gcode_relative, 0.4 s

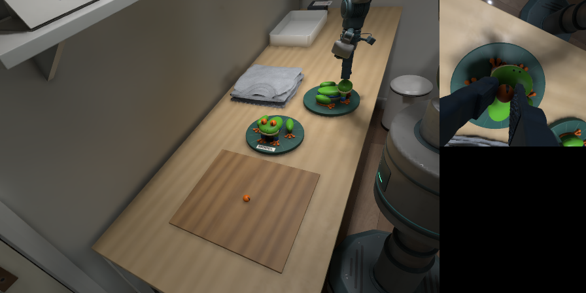R 297 -417 126, 1 19 -98, 8 98 19, 21. Base. Camera 302 673 748, 38 -65 -66, -92 -35 -18

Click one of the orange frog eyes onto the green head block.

G91 G1 X-0.8 Y-0.8 Z-0.8 A0.0 B-0.3 C0.0 S9.4
